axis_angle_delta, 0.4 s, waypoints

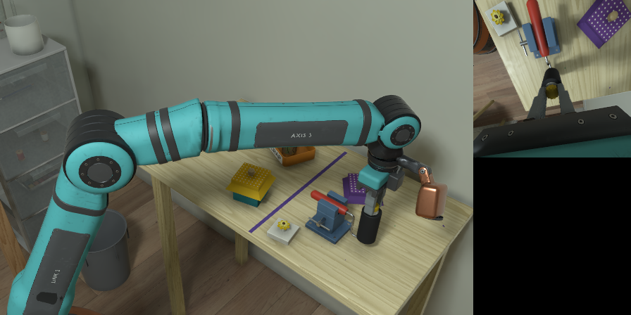R 804 -311 140, 0 0 -100, 97 23 0, 22. Camera 120 -799 902, 43 65 -62, 83 -56 -1

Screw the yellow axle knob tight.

position: 0.0 -0.1 0.0; rotation: 0.00 0.00 -1.00 57.0; gripper: 1.5
